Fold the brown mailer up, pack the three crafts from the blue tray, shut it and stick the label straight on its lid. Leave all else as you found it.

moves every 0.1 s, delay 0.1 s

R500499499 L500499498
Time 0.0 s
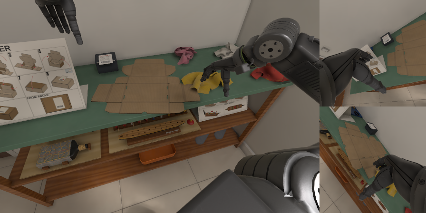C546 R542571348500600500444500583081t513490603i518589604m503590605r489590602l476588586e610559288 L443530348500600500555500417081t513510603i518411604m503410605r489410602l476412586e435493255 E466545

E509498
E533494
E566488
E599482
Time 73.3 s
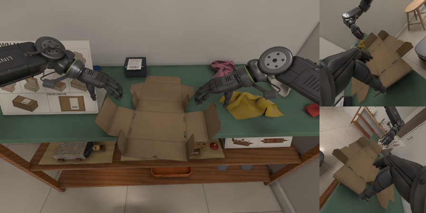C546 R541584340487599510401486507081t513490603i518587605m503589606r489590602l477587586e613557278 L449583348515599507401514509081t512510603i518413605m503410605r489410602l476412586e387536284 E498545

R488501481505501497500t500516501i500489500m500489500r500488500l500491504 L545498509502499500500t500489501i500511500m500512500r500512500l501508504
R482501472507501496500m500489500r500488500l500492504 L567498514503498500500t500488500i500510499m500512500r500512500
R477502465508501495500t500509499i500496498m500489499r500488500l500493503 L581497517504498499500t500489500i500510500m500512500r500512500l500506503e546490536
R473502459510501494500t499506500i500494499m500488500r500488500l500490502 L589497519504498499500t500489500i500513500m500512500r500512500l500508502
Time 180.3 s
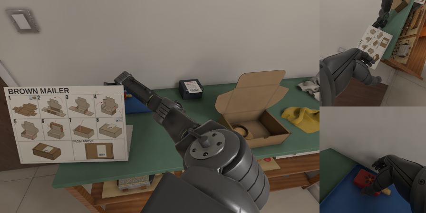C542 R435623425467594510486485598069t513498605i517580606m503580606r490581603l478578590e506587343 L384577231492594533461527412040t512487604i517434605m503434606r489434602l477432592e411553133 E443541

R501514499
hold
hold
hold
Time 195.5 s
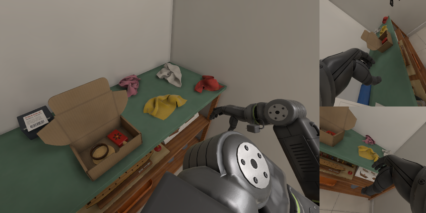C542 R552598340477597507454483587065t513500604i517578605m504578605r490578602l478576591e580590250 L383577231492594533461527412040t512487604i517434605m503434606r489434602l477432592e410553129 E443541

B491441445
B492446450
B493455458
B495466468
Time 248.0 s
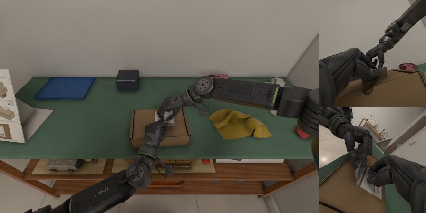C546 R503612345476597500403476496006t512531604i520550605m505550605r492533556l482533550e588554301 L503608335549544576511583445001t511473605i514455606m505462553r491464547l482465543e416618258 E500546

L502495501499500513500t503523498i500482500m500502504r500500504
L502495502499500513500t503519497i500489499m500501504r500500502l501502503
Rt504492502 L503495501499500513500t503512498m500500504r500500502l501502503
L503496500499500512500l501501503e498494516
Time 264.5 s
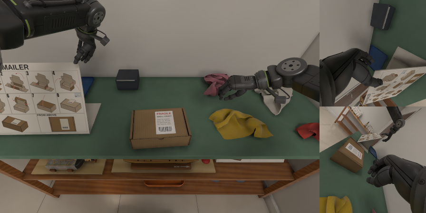C546 R559591354470593520407466516008t513529604i520550605m505550605r492533556l482533550e615549274 L423564379439572467501459409053t512494605i517428605m503428606r489427602l477426591e423518302 E500546

L543480473e520469487
L540485469e516471486
L530490473e512479488
L518495483500499499500
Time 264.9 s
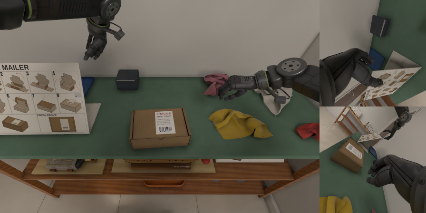C546 R559591354469593520407466516008t513529604i520550605m505550605r492533556l482533550e615549274 L437558372438572468501460409053t512494605i517428605m503428606r489427602l477426591e430508298 E500546

L508498491
hold
hold
hold
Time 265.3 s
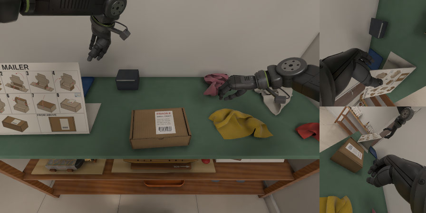C546 R559591354469593520407466516008t513529604i520550605m505550605r492533556l482533550e615549274 L441557369439572467501459409053t512494605i517428605m503428606r489427602l477426591e432504296 E500546

hold
hold
L498499499
L498499498
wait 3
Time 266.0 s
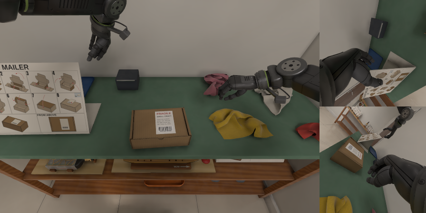C546 R559591354469593520407466516008t513529604i520550605m505550605r492533556l482533550e615549274 L440557368439572467501459409053t512494605i517428605m503428606r489427602l477426591e431504296 E500546

hold
hold
hold
hold
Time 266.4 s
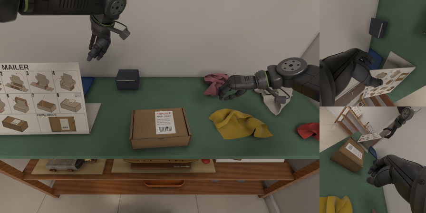C546 R559591354469593520407466516008t513529604i520550605m505550605r492533556l482533550e615549274 L440557368439572467501459409053t512494605i517428605m503428606r489427602l477426591e431504296 E500546

hold
hold
hold
hold
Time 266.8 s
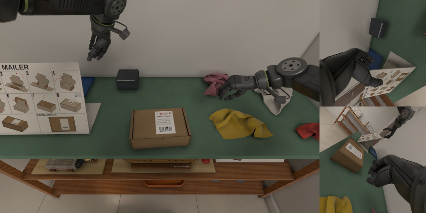C546 R559591354469593520407466516008t513529604i520550605m505550605r492533556l482533550e615549274 L440557368439572467501459409053t512494605i517428605m503428606r489427602l477426591e431504296 E500546

done
